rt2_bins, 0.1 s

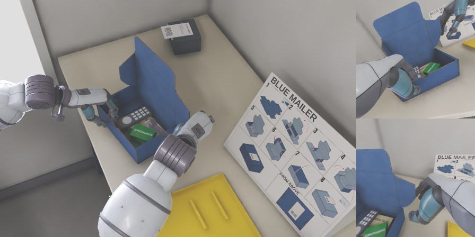R 777 -146 140, 15 57 -81, 99 -3 16, 50, tips 21 23 153, 30 93 155, 5 93 154. L 626 83 67, 21 -18 -96, -98 1 -21, 9, tips 22 -45 153, 30 -76 155, 6 -74 154. Base. Camera 290 -752 1141, 38 51 -77, 80 -60 0

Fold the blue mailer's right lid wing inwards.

0 128 128 128 128 128 128 149 128 128 128 128 128 128 128 128 128 128 128 128 128 128 128 243 128 127 128 128 128 128 128 128 128 128 128 128
